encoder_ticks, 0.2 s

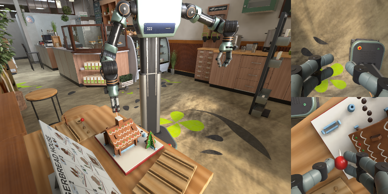R joints 2 25 93 27 -94 4, 429 -372 156, 1 3 -100, 100 -4 1, 13, tips 0 -15 145, 12 14 146, -12 14 146. L joints -13 72 128 68 -91 125, 350 380 332, 0 0 -100, -1 -100 0, 17, tips 0 18 146, 12 -17 147, -12 -17 146. Torso joints 891. Base. Camera 1146 -394 546, -88 24 -42, 27 96 -2
2069,2333,3111,2352,974,2091,13,0,-15,145,12,14,146,-12,14,146,1899,2862,3504,2816,1018,3475,17,0,18,146,12,-17,147,-12,-17,146,891,0,0,2048

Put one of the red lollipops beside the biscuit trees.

2116,2223,3105,2243,927,2087,0,0,-5,141,12,7,144,-12,7,143,1899,2861,3504,2816,1017,3474,18,0,19,146,12,-17,146,-12,-17,146,891,0,0,2048
